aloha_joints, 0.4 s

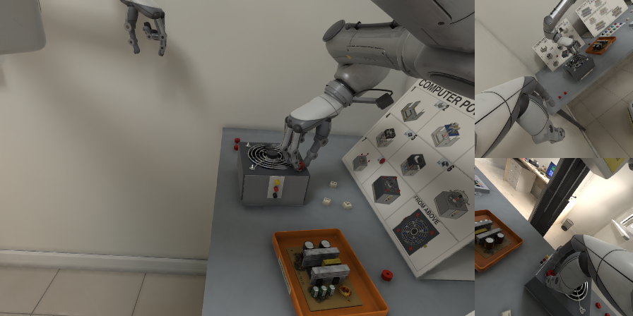R joints 51 45 -61 87 106 -89 -101, 538 -212 110, -4 1 -100, -83 55 4, 10, tips 16 36 134, 25 64 135, 7 62 135, -11 44 69. L joints 25 74 -34 136 71 -56 5, 498 256 271, 0 0 -100, -56 83 0, 31, tips 13 -18 134, 16 -84 136, 7 -47 80, -11 -43 71. Torso joints 849. Base. Camera -1 -447 438, 69 52 -50, 63 -77 7
[0.434, 1.288, -0.591, 2.367, 1.238, -0.975, 0.087, 0.30, 0.013, -0.018, 0.134, 0.016, -0.084, 0.136, 0.007, -0.047, 0.080, -0.011, -0.043, 0.071, 0.890, 0.791, -1.071, 1.521, 1.846, -1.556, -1.766, 0.10, 0.016, 0.036, 0.134, 0.025, 0.064, 0.135, 0.007, 0.062, 0.135, -0.011, 0.044, 0.069, 0.849, 0.000, 0.000, 0.000]

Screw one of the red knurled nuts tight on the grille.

[0.434, 1.287, -0.592, 2.365, 1.235, -0.976, 0.087, 0.30, 0.013, -0.018, 0.134, 0.016, -0.084, 0.136, 0.007, -0.047, 0.080, -0.011, -0.044, 0.072, 0.676, 0.995, -0.975, 1.816, 1.680, -0.970, -0.980, 0.00, 0.016, 0.046, 0.132, 0.024, 0.059, 0.134, 0.007, 0.059, 0.133, -0.011, 0.044, 0.064, 0.850, 0.000, 0.000, 0.000]
